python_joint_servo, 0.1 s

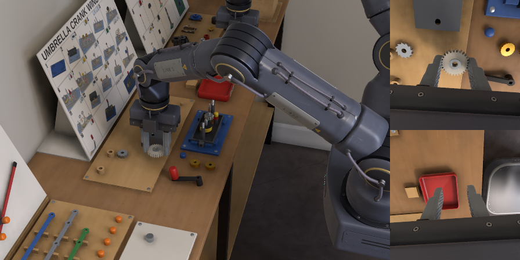R joints 19 32 5 89 -27 56 -91, 493 -353 110, 0 0 -100, -100 -3 0, 38. L joints -10 63 9 67 -31 60 -55, 585 57 43, -1 0 -100, -100 -4 1, 40. Torso joints 464. Base. Camera 147 1218 1010, 23 -77 -59, -96 -29 1
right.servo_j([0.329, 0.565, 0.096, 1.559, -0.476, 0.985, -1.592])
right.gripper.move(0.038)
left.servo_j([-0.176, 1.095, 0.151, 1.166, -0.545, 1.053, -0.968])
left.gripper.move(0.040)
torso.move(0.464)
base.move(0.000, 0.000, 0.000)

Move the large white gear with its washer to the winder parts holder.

left.servo_j([-0.120, 1.136, 0.144, 1.109, -0.553, 1.043, -1.031])
left.gripper.move(0.031)
